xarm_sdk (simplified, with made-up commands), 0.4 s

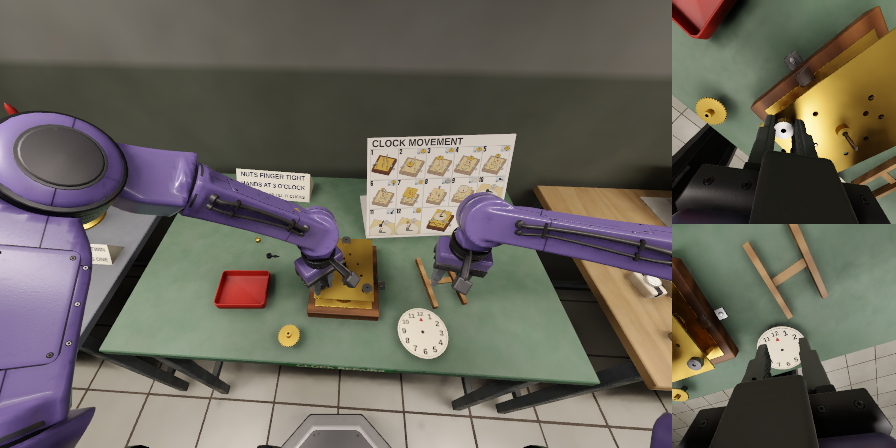R 423 -245 147, 0 0 -100, -23 -97 0, 38. L 440 34 95, 0 0 -100, 61 -79 0, 24. Base. Head 0 50. Camera 127 -1 696, 64 0 -77, 0 -100 0
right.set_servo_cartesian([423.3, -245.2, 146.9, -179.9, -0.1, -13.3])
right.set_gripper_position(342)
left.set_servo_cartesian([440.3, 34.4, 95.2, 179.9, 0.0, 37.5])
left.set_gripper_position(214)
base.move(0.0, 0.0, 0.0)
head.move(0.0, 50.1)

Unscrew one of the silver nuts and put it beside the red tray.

right.set_servo_cartesian([423.5, -244.6, 146.9, -180.0, -0.1, -13.3])
left.set_servo_cartesian([440.4, 34.3, 95.1, 179.9, 0.0, 38.5])
left.set_gripper_position(305)
base.move(-0.1, 0.0, 0.0)
